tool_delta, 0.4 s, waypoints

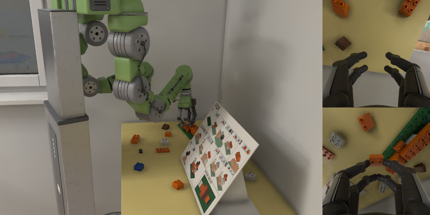R 139 571 1396, 10 99 -9, 59 1 81, 25, tips 18 -19 146, 18 21 146, -18 6 141, -18 -4 140. L -81 580 1531, -1 100 0, -96 0 -27, 42, tips 19 29 147, 18 -29 147, -18 -29 147, -18 28 146. Base. Camera 654, 0 33 94, 100 -1 0

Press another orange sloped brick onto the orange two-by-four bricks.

R510572497507502567486t500531485i500457475m500476485r500524485 L500501500500500500499t500501500i500501500m500500500r500500500 B500499500
